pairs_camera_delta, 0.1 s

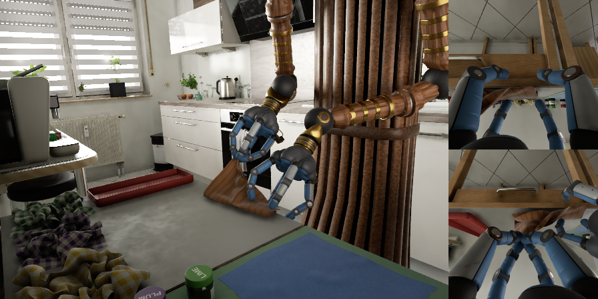R 48 23 939, -53 81 -25, 0 -30 -96, 8, tips 0 -15 176, 7 -2 173, 0 13 174, -10 1 174. L 124 148 812, -53 81 -25, 85 50 -16, 87, tips 0 53 179, 54 0 179, 0 -53 179, -54 0 179. Base. Camera 1100, -5 -97 -22

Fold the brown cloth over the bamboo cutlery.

R: position x=+0 y=+0 z=+0 grip=-8 thumb thumb_x=+0 thumb_y=+5 thumb_z=-3 index index_x=-7 index_y=+2 index_z=-4 middle middle_x=+0 middle_y=-9 middle_z=-5 ring ring_x=+9 ring_y=-1 ring_z=-5 | L: position x=-6 y=+1 z=-6 grip=+1 thumb thumb_x=+0 thumb_y=+0 thumb_z=+0 index index_x=+0 index_y=+0 index_z=+0 middle middle_x=+0 middle_y=+0 middle_z=+0 ring ring_x=+0 ring_y=+0 ring_z=+0 | base forward=+0 left=+0 turn_left=+0.0
